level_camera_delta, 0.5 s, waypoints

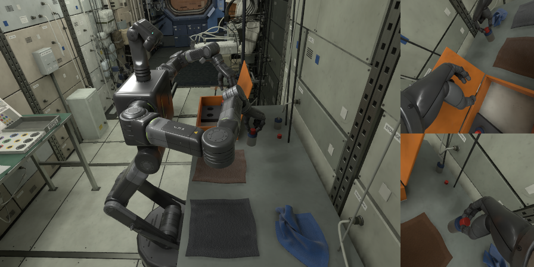R 195 586 899, 0 100 0, 94 0 34, 15, tips 15 30 124, 24 59 125, 5 62 125, -10 42 56, -22 41 51. L 105 514 1207, 0 100 1, -77 -1 64, 41, tips 15 -19 124, 24 -75 125, 6 -75 125, -10 -40 66, -22 -39 59. Base. Camera 797, -4 55 84, 100 7 0

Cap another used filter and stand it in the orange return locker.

R494499506500499500485t501521493i498490497m500489496r500500500l500500500 L500500500500500500501t500501500i500500500r500500500l501500500 B500500500
